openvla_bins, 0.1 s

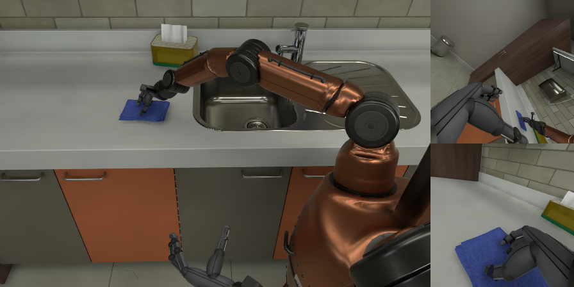R -266 -125 1270, -53 74 41, -34 -63 70, 29, tips 13 10 104, 13 68 105, 5 37 63, -8 34 56. L -29 165 647, -6 -78 62, 97 -20 -16, 81, tips 13 10 103, 18 -89 104, 3 -89 105, -11 -90 102. Camera 1665, 1 -75 -66

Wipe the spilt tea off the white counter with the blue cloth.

129 132 122 127 127 127 90 128 128 128 128 128 128 128 128 128 128 128 128 128 128 128 128 128 128 255 128 128 128 128 128 128 128 128 128 128 128 128
